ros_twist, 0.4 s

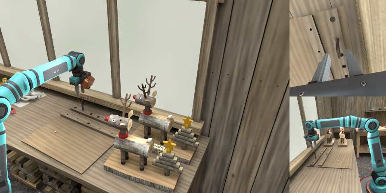R 744 91 167, 0 0 -100, 100 4 0, 32. Base. Camera -168 -979 930, 73 47 -50, 55 -84 1

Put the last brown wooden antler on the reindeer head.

twist: {linear: {x: -0.001, y: -0.003, z: -0.048}, angular: {x: -0.01, y: 0.00, z: 0.00}}
gripper: {position: 0.032}
cmd_vel: {linear: {x: 0.000, y: 0.000}, angular: {z: 0.000}}
